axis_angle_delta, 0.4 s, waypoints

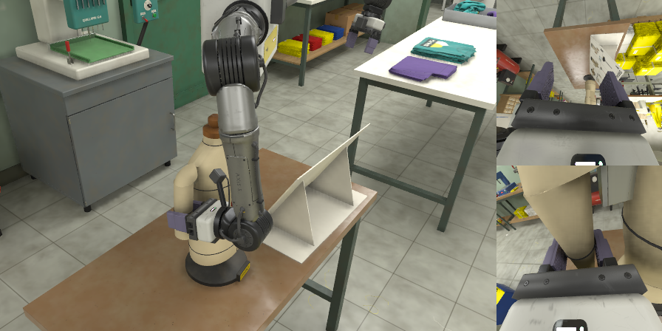R 15 -619 265, -97 21 -15, 23 97 -11, 46. L 363 257 419, -21 -27 -94, 76 -65 2, 78. Base. Camera 319 -1346 877, -18 83 -53, 97 23 3

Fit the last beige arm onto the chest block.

right position: 0.3 0.0 0.0; gripper: 5.4
left position: 0.0 0.0 0.0; rotation: 0.30 -0.93 -0.19 0.1
base: 0.0 0.0 0.0
